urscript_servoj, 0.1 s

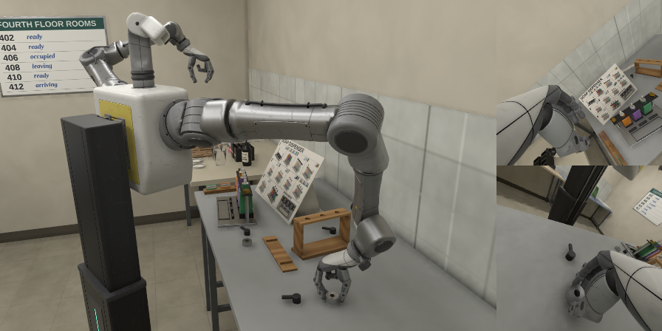R joints 62 87 -114 104 143 -42 -126, 319 -483 869, 0 0 -100, -30 95 0, 28, tips 14 25 134, 26 70 136, 7 69 135, -11 45 63. L joints 81 103 -51 112 118 -72 0, 532 416 1406, 0 0 -100, -82 57 0, 33, tips 14 -26 134, 25 -75 136, 7 -75 135, -11 -44 71. Torso joints 863. Base. Camera -466 -1059 1550, 62 73 -30, 75 -66 -3
servoj([1.0765, 1.5262, -1.9971, 1.8148, 2.4926, -0.7261, -2.1964]) # right
rq_move(186) # right
set_thumb([0.014, 0.025, 0.134]) # right
set_index([0.026, 0.070, 0.136]) # right
set_middle([0.007, 0.069, 0.135]) # right
set_ring([-0.011, 0.045, 0.063]) # right
servoj([1.4163, 1.8058, -0.8926, 1.9622, 2.0542, -1.2495, 0.0044]) # left
rq_move(173) # left
set_thumb([0.014, -0.026, 0.134]) # left
set_index([0.025, -0.075, 0.136]) # left
set_middle([0.007, -0.075, 0.135]) # left
set_ring([-0.011, -0.044, 0.071]) # left
set_torso([0.863])
set_base([0.000, 0.000, 0.0000])

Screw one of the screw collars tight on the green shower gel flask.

servoj([1.1566, 1.5771, -2.0438, 1.8671, 2.4794, -0.7465, -2.1676]) # right
rq_move(222) # right
set_thumb([0.015, 0.040, 0.131]) # right
set_index([0.025, 0.062, 0.134]) # right
set_middle([0.007, 0.062, 0.133]) # right
set_ring([-0.011, 0.046, 0.061]) # right
servoj([1.4168, 1.8072, -0.8920, 1.9624, 2.0554, -1.2501, 0.0038]) # left
set_thumb([0.015, -0.025, 0.134]) # left
set_index([0.025, -0.076, 0.135]) # left
set_middle([0.007, -0.076, 0.135]) # left
set_ring([-0.011, -0.043, 0.071]) # left
set_base([0.000, 0.000, 0.0003])
